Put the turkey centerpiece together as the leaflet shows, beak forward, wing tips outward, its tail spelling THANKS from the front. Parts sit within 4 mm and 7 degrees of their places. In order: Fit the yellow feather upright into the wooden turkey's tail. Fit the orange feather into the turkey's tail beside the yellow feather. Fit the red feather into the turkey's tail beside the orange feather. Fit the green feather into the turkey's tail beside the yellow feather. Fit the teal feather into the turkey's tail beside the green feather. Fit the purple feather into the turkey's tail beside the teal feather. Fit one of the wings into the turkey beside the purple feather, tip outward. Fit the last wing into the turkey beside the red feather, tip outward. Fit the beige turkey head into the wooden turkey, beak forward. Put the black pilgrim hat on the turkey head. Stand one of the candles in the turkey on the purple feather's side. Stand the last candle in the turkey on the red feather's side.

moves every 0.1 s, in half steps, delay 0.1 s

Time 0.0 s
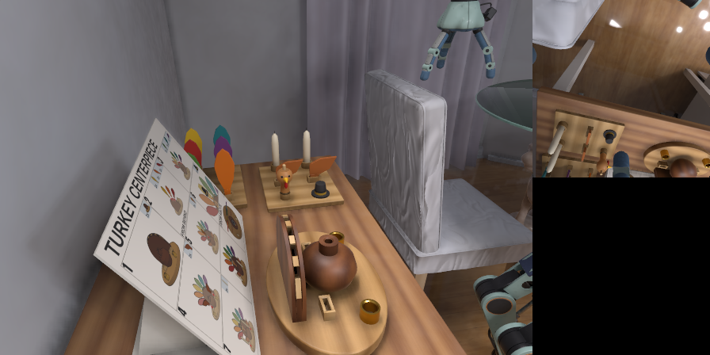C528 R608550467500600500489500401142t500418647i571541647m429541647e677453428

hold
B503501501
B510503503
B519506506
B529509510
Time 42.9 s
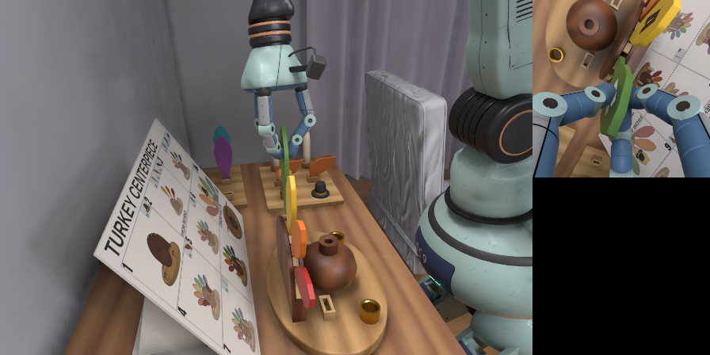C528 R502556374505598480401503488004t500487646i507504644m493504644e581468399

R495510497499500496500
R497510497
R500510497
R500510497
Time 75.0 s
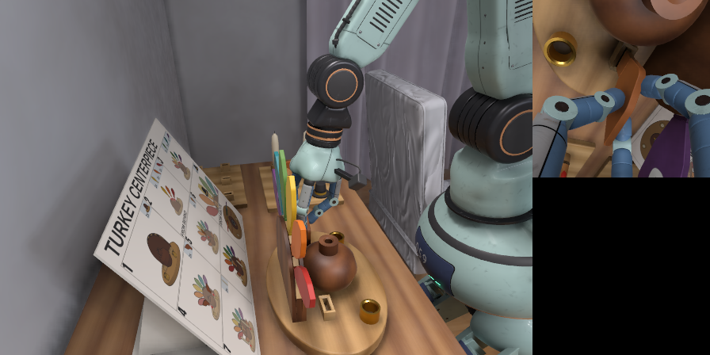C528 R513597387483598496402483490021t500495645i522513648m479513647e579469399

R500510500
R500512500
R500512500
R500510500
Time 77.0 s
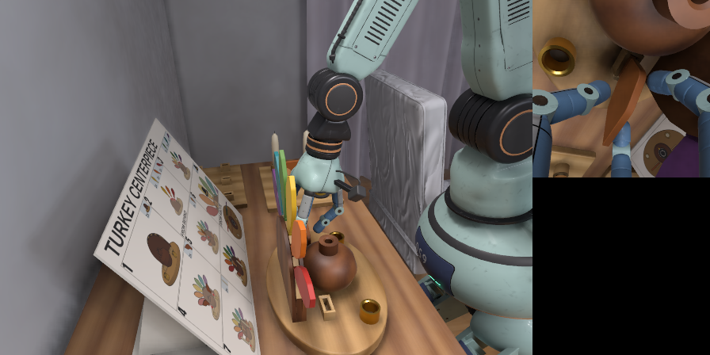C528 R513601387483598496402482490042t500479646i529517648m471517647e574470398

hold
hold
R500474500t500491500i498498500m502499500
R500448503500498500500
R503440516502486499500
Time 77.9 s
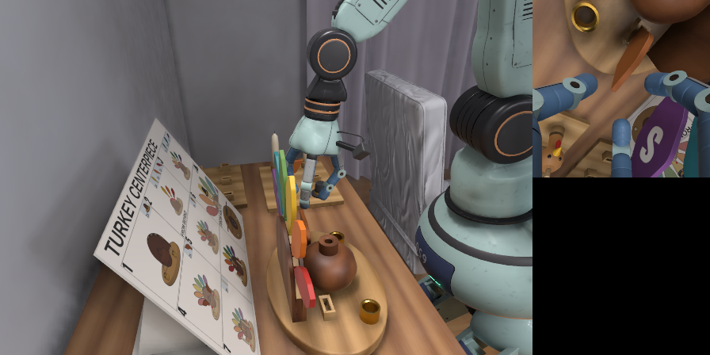C528 R514586395485599494406484471046t500469647i527515647m473516646e588467400

R498478562503464497500
R497482564503464497500
R498484565503464497500
R498486565503464497500
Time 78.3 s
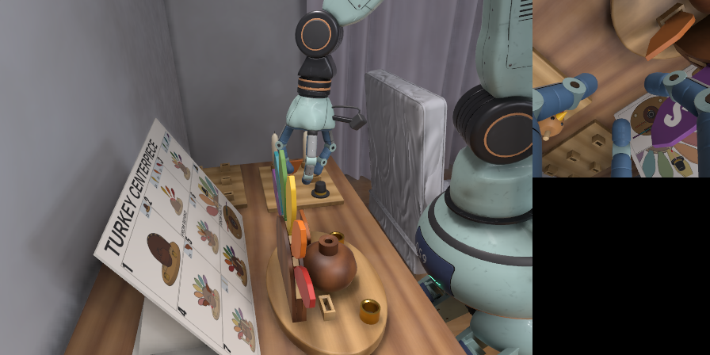C528 R513581408489599492417486446046t500469647i527515647m473516646e589467398

R495490565503464497500
R495492565502464499500
R495492565502464499500
R495494565503464500500
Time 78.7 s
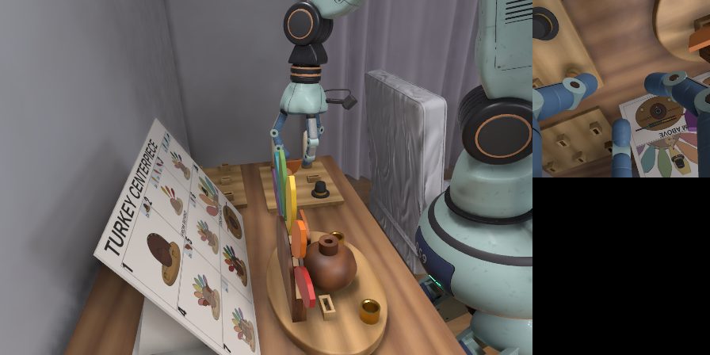C528 R513579423493599490434487426046t500469647i527515647m473516646e584468399

R494498566502464499500
R494500566502464499500
R492502565502464499500
R494506566500464500500
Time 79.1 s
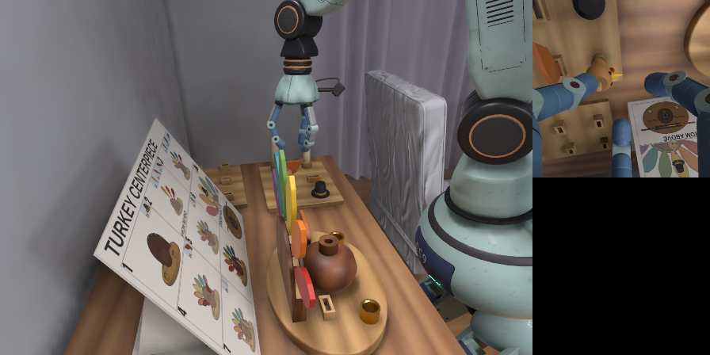C528 R512578437496599489457488410046t500469647i527515647m473516646e576469403

R494510563500466500500
R491516563500464500500
R493524559497464500500
R493534553497466500500
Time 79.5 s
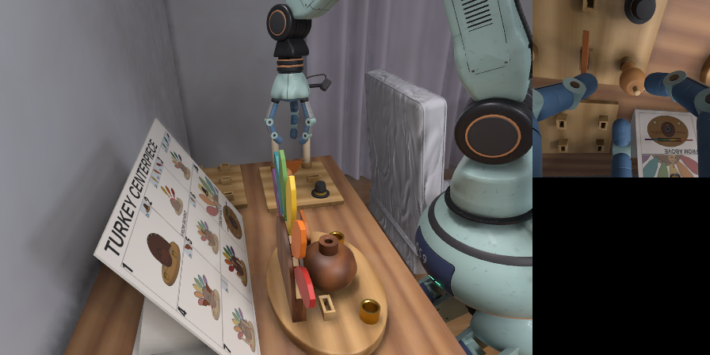C528 R510581451500599487483487402046t500469647i527515647m473516646e568472411

R492542543498466501500
R494550526498468501500
R495550512498474501500
R497532503500486500500
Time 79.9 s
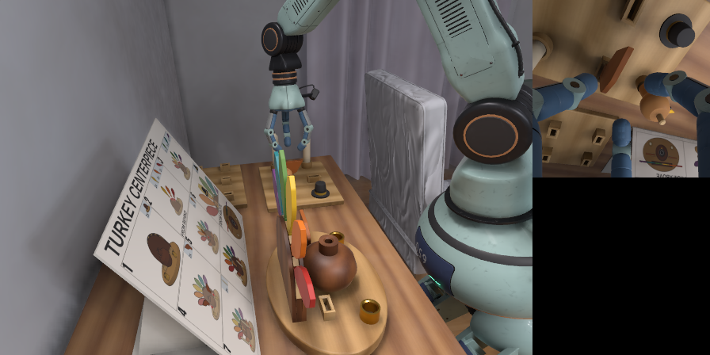C528 R508591459503599485507484402046t500469647i527515647m473516646e559478420

R500510500
hold
hold
R499516498
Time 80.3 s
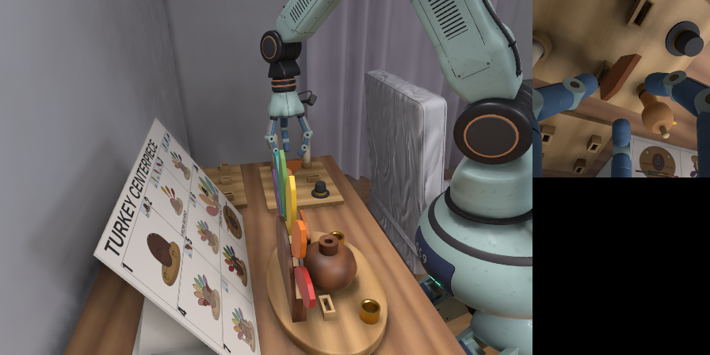C528 R508594459504599485511485402046t500469647i527515647m473516646e557479421

R497532497501498502500
R497540497
R497538500
R497530503
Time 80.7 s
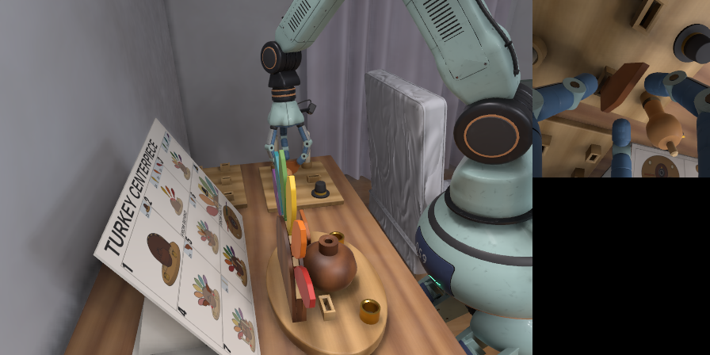C528 R508600459503599485512485402046t500469647i527515647m473516646e554481423

R500520503
R500508503
R500502500
hold
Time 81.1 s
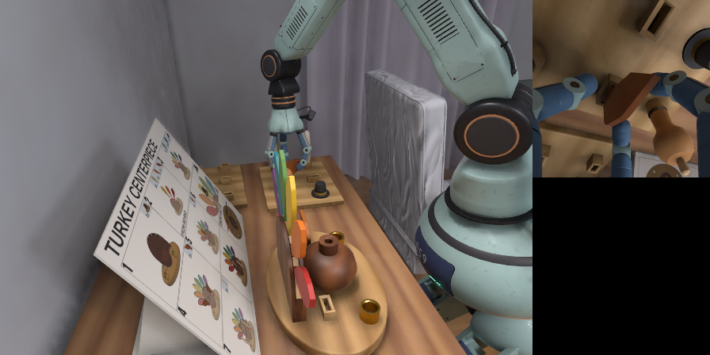C528 R507604459503599485512485402046t500469647i527515647m473516646e552483425

hold
Rt500506501i495497500m504497500
hold
Rt500508500m505497500
Rt500510498
Rt500510498
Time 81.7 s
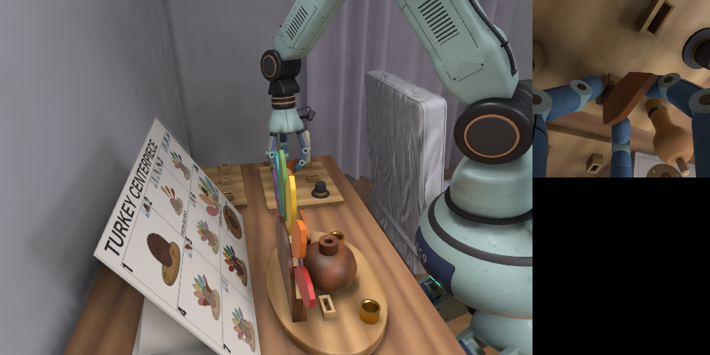C528 R507604459503599485512485402036t500475648i523513647m477513647e552483425

Rt500510498i499500500
Rt500509497
Rt500509497
Rt500509497
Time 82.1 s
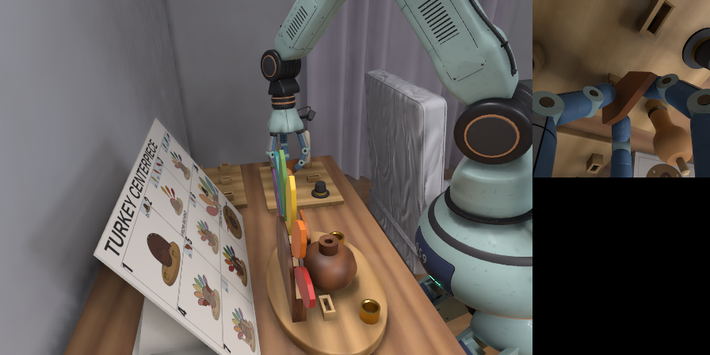C528 R507604459503599485512485402026t500487645i522512647m479512646e552483425

Rt500509497
Rt500508497
Rt500508497i500498499
R500498500t500508498i500496499m500497500
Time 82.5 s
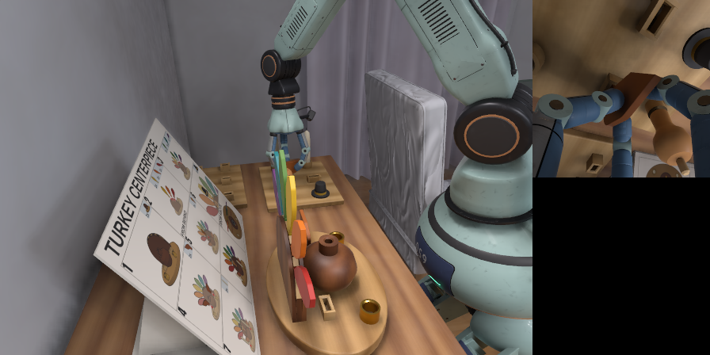C528 R507604459503599485512485402022t500495643i521514647m479514647e552483425

R503480500t500508497i500494498m500495500
R503462500499502498500t500509496i500492498m500492499
R490452495500506497500i499492498m501491499
R478452487502510499500
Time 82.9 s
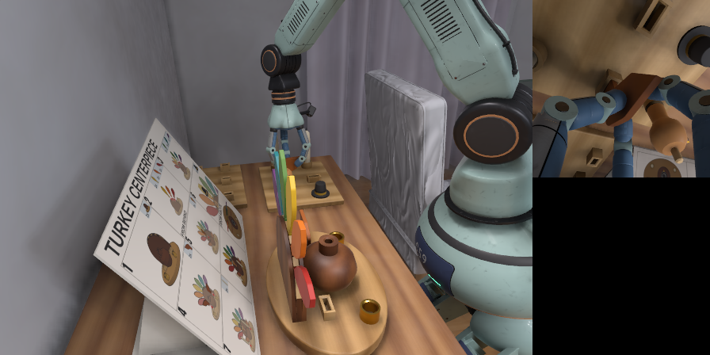C528 R508600459503599485512485402021t500496644i522514647m478515647e554481423

R470446471503518500500
R468440454502526499500
R479436436502530499500
R492436423500532500500
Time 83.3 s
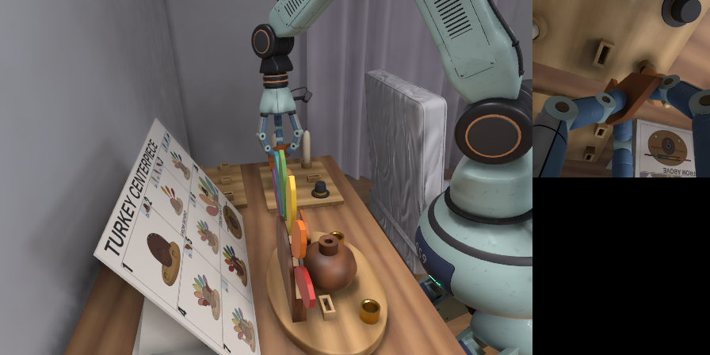C528 R502588453502599487498487401021t500496644i522514647m478514648e558478417

R505442417501532502500
R514448412500534500500
R518454408500534500500
R521458408499532498500
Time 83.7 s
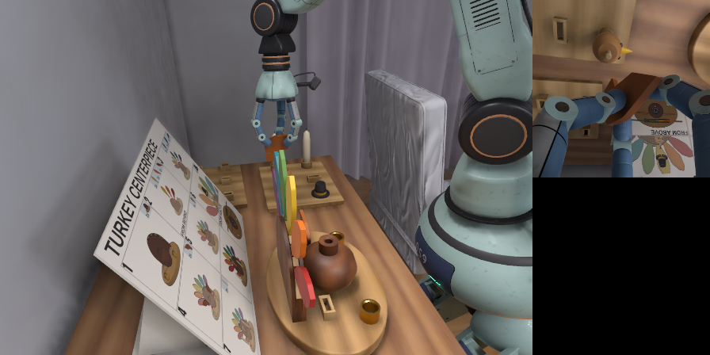C528 R502575435499599488474488404021t500496644i522514647m478514648e570471406

R526462407499534498500
R528464407497534500500
R529468404497534500500
R529472404497534500500
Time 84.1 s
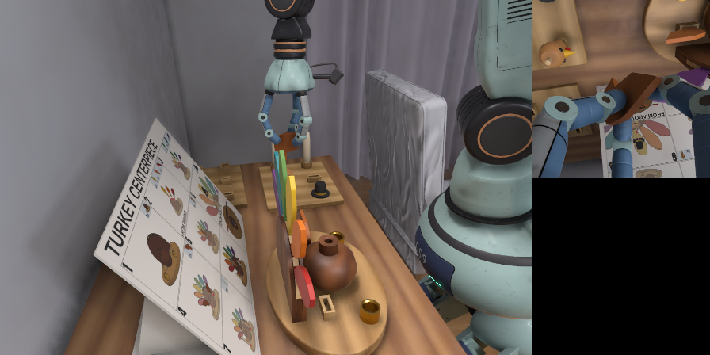C528 R508566415496599489451489414021t500496644i522514647m478514648e586467398

R527478403497532500500
R527480400497532500500
R526486401497534500500
R525492400496534498500
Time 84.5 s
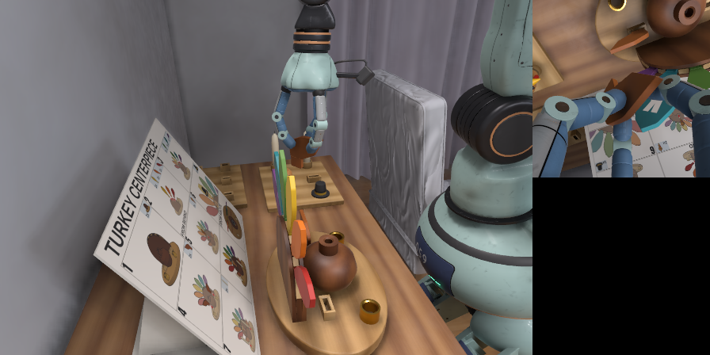C528 R514561393492599490431488429021t500496644i522514647m478514648e600466399

R521500398494534500500
R518510398494532500500
R512524400494532500500
R508538401494534500500
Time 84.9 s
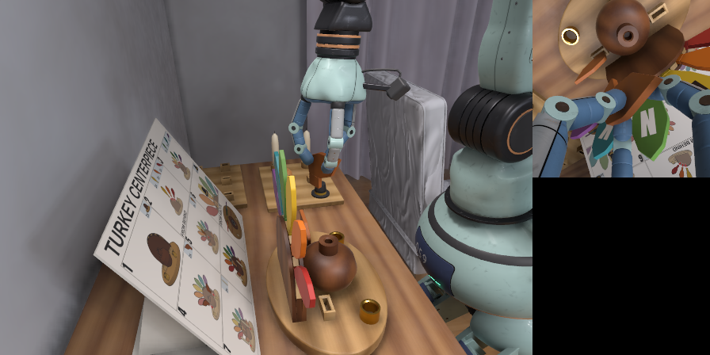C528 R519561372490599491415486449021t500496644i522514647m478514648e601466406

R501554412494534500500
R496570425494532500500
R493582440494530500500
R491588455494528500500
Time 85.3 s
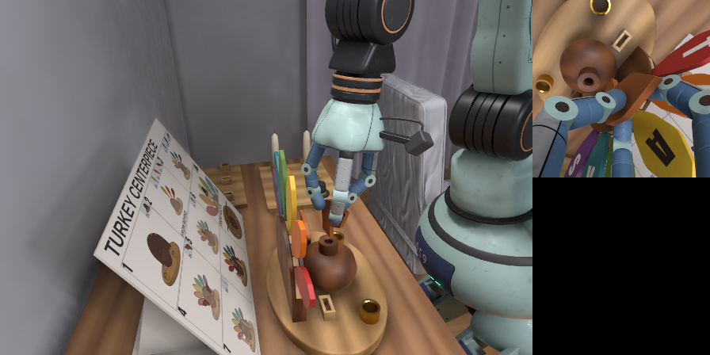C528 R520572353487599491405485473021t500496644i522514647m478514648e589467403

R491582471496520501500
R492572481496512501500
R495554488497506500500
R496540495
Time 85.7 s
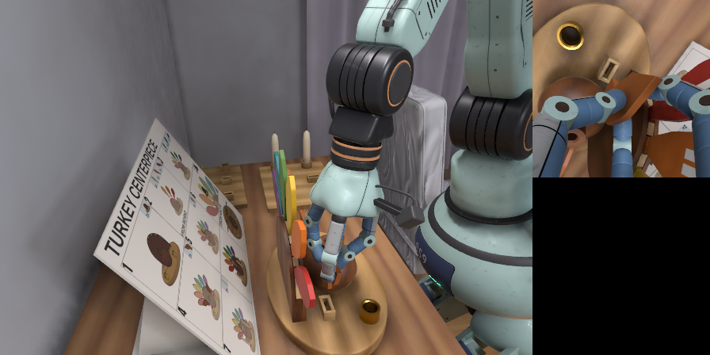C528 R518589345486598490402485489021t500496644i522514647m478514648e576470394

R499520498
hold
R500500500
hold
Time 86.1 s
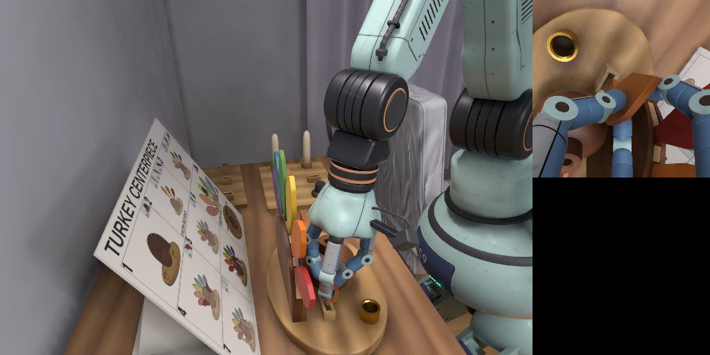C528 R517594344486598490402485489021t500496644i522514647m478514648e572471391

R500502500501502502500
R501506502503502503500
R503508500504500505500
R502510499504502505500
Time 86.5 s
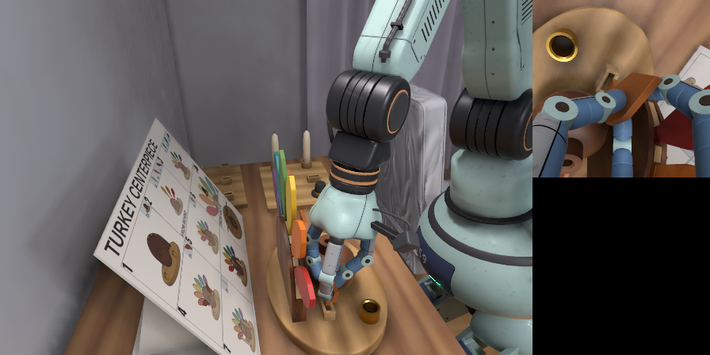C528 R517595344485598491402484490021t500496644i522514647m478514648e572471391

R502512499
R502512499
R500510500
R500510500
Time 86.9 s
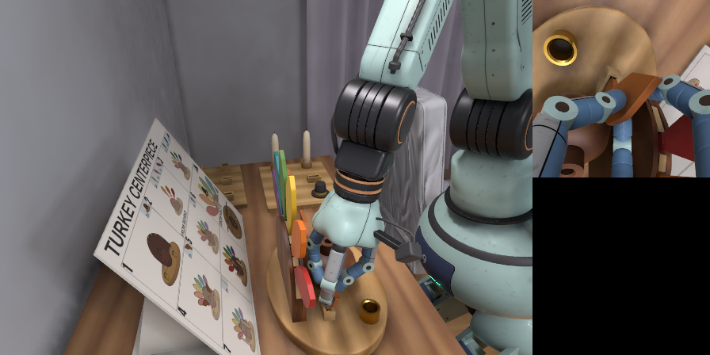C528 R518597344483598493402482491021t500496644i522514647m478514648e571471390

R500510500
R500512500
R500512500
R500510500
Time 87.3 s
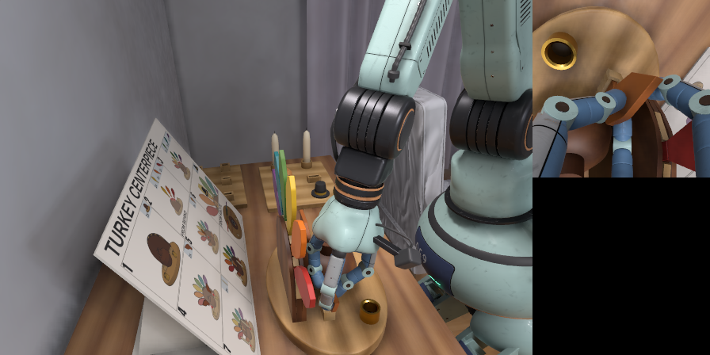C528 R518600344483598493402482491021t500496644i522514647m478514648e569472388

R500510500
R498508501
hold
R500504500i499498500m500498498
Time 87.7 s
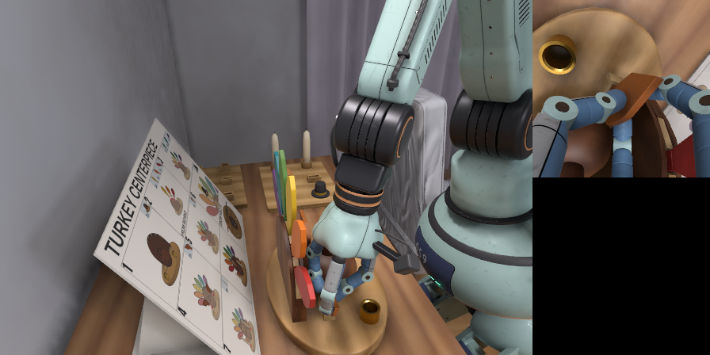C528 R518601344482598493402482491021t500496644i522514647m479514648e568473387

Ri499496500m499497498
Ri499494500m498496499
Rt500495499i506499499m494499499
Rm493499500
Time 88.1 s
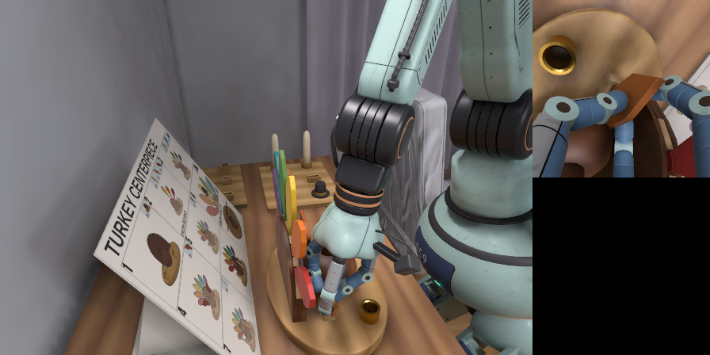C528 R518602344482598493402482491021t500498643i522515647m478516647e568473387

Ri506498499m492499500
Rt500495499i505501499m491502501
Rt500495499i503504500m497503501
Rt500493501m501503501
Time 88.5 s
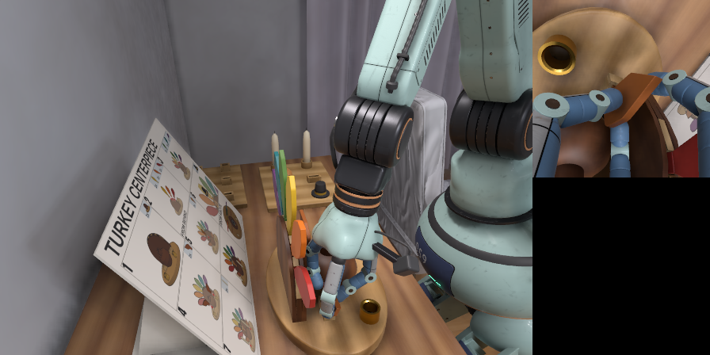C528 R518602344482598493402482491032t500492642i528514646m470515647e568473387

Rt500489504i500502501m503501500
Rt500489505
hold
hold
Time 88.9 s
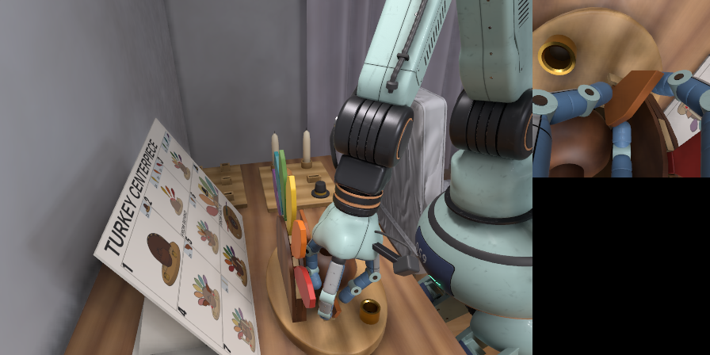C528 R518602344482598493402482491043t500481645i529518647m471518647e568473387

R500474503t500482500i506502500m495502499
R501448507t500480500i508504500m492504499
R507436523i508504500
R512438542502500499500
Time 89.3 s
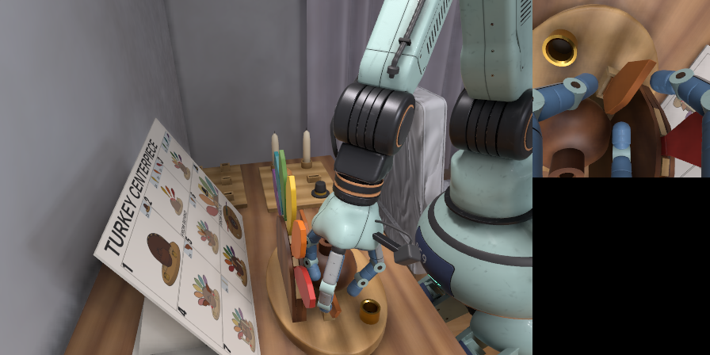C528 R518596345482598493402482491058t500465647i533519647m468519647e572471390

R515442564503502497500m498501500
R517446581504506499500t500499500
R516458592506508498500
R511468599507510496500
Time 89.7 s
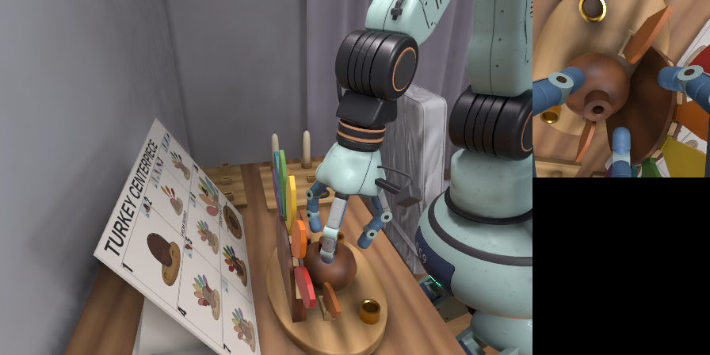C528 R521583358483598494402482492069t500457647i537521647m463521646e586467402

R504478600507512496500
R499486603510512497500
R495494605512514495500
R489500604513518497500
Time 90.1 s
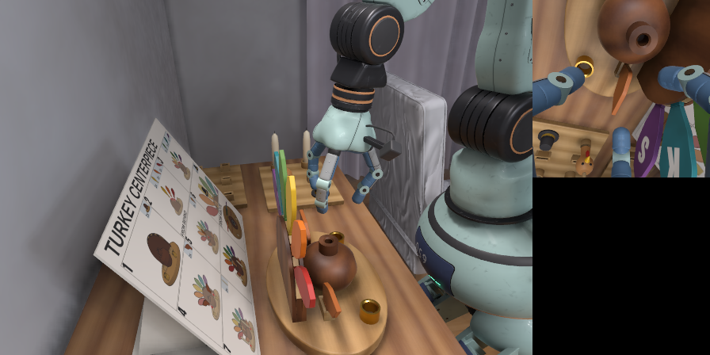C528 R522578380485599500401485499070t500457647i537521647m463521646e599466405

R485508602515518495500
R482512602516520497500
R478516603516522497500
R474522602519522497500
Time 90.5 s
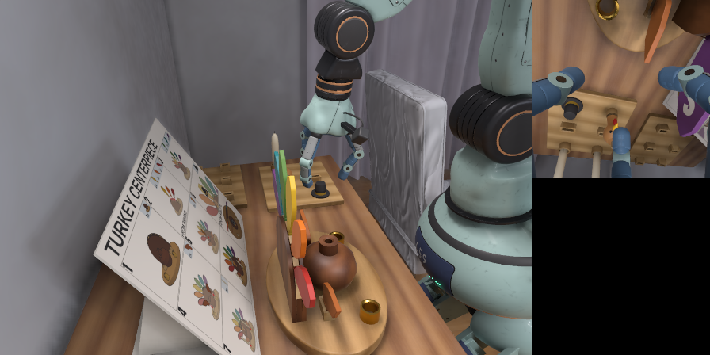C528 R519579402489599510401488511070t500457647i537521647m463521646e597466400

R470526600520522499500
R467528597518522500500
R465528591518522500500
R462530585517522501500
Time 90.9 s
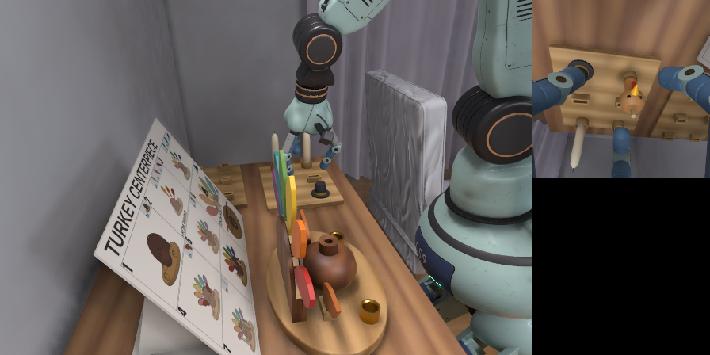C528 R513584424493597523404487526070t500457647i537521647m463521646e584468399

R459528566514516501500
R463520545511510501500
R477512525507506502500
hold
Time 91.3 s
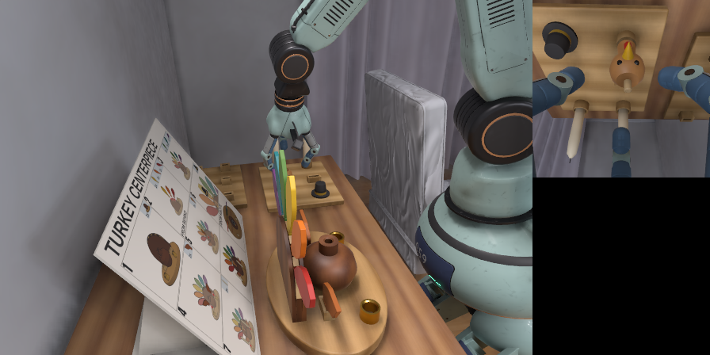C528 R505589439496594533408484536070t500457647i537521647m463521646e570471402

hold
hold
R499522498501500502500t500506500i495497500m505497500
R499546498t500512500i489494500m510494500
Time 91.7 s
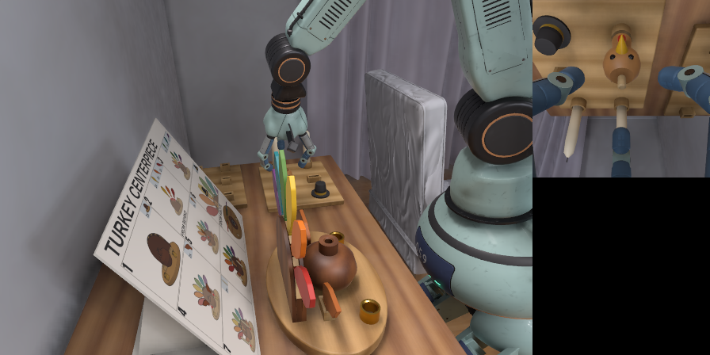C528 R504589440496594534409483537070t500457647i537521647m463521646e569472402

R499550498t500512500m510494500
R500542500t500512500i489494500m510494500
R502530499t500512500i489494500m510494500
R500518500t500508500i493496500
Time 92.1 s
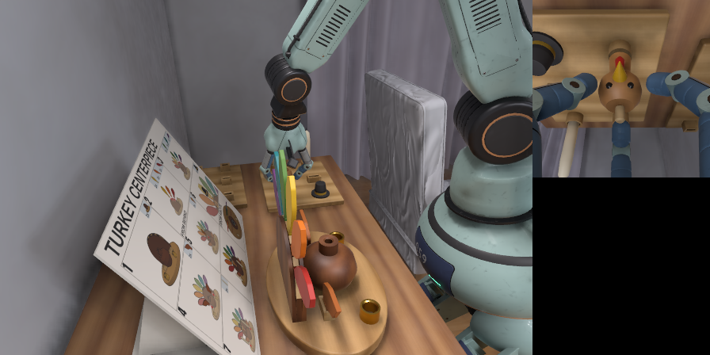C528 R504599440496594535409482537046t500470647i527516647m473516646e562474404

R500508500t500504499i494496498m505497499
Rt500507496i489493494m511494494
Rt500512494i483490491m518490491
Ri484491492m517491492
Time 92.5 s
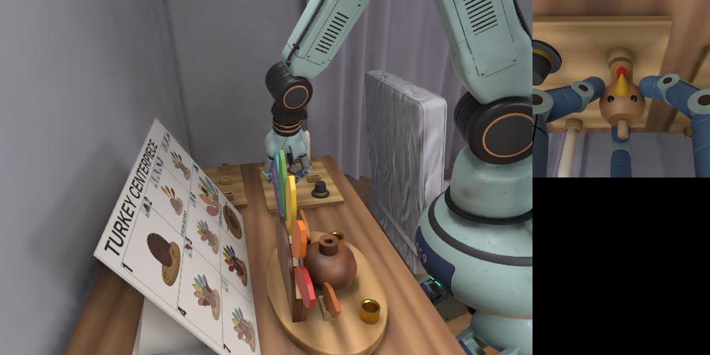C528 R504601440495594535409482537035t500476647i522513647m477513647e560475404

Rm516492493
R500496500
R500478500
R500458500
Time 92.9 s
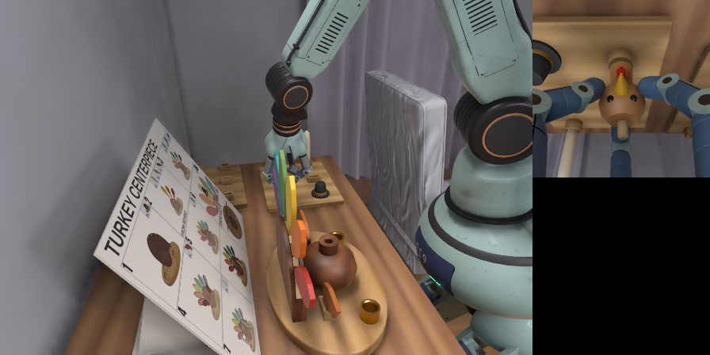C528 R504601440495594535409482537034t500476646i522512646m478512646e560475404

R506444495499490498500
R512438487496478495500
R518442474493470495500
R518450463493466495500
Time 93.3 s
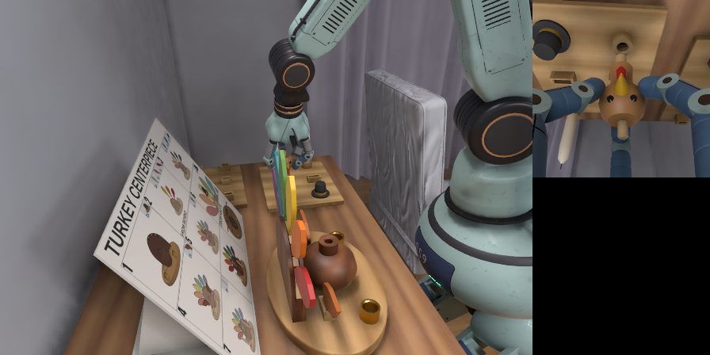C528 R506590438494594533406484529034t500476646i522512646m478512646e570471402

R519456455495464497500
R519464449495464497500
R518470445495464497500
R517474443495464497500
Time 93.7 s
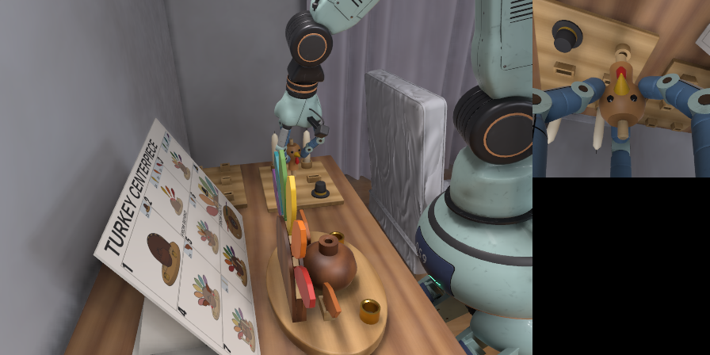C528 R510580429488596527401487504034t500476646i522512646m478512646e585467399

R519478442495464497500
R517480440496464498500
R516484439497464500500
R513486439497464500500
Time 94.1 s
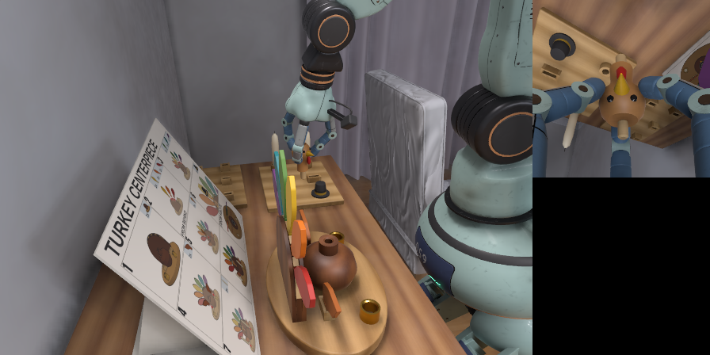C528 R514575416484597520403488477034t500476646i522512646m478512646e596466399

R515488437496464501500
R515492437496464501500
R512494437498464501500
R511494436498464501500
